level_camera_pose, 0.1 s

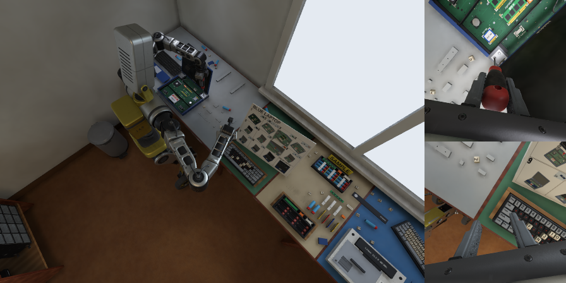R 56 1095 511, 1 97 26, 100 0 -5, 48. L -94 1083 935, -1 100 1, 29 -1 96, 32. Base. Camera 1268, -2 91 41, 100 2 0
R514774378501597526600500495048 L477771484499600501529499596032 B500500500

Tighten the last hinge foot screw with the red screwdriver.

L477770484499600501527499596029
